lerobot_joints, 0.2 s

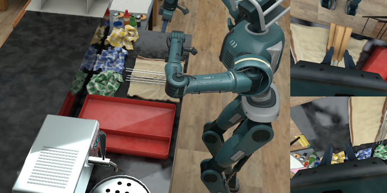R joints 114 53 -98 111 99 -90 57, 448 -224 154, 18 0 -98, 0 100 0, 39. L joints 94 24 -87 113 94 -93 88, 370 42 72, 2 1 -100, 1 100 1, 33. Torso joints 417. Base. Camera 290 1627 1359, 10 -74 -67, -99 -14 1
{"right_j1.pos": 114.2, "right_j2.pos": 53.0, "right_j3.pos": -97.8, "right_j4.pos": 110.8, "right_j5.pos": 98.9, "right_j6.pos": -90.3, "right_j7.pos": 57.4, "right_grip.pos": 35, "left_j1.pos": 93.9, "left_j2.pos": 24.5, "left_j3.pos": -86.9, "left_j4.pos": 113.1, "left_j5.pos": 93.8, "left_j6.pos": -93.4, "left_j7.pos": 88.4, "left_grip.pos": 30, "t1.pos": 417.0, "forward.pos": 0.0, "left.pos": 0.0, "turn_left.pos": 0.0}

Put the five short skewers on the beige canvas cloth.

{"right_j1.pos": 114.2, "right_j2.pos": 53.0, "right_j3.pos": -97.8, "right_j4.pos": 110.8, "right_j5.pos": 98.9, "right_j6.pos": -90.3, "right_j7.pos": 57.4, "right_grip.pos": 35, "left_j1.pos": 93.2, "left_j2.pos": 22.9, "left_j3.pos": -87.4, "left_j4.pos": 112.3, "left_j5.pos": 92.9, "left_j6.pos": -92.8, "left_j7.pos": 89.1, "left_grip.pos": 25, "t1.pos": 417.1, "forward.pos": 0.0, "left.pos": 0.0, "turn_left.pos": 0.0}
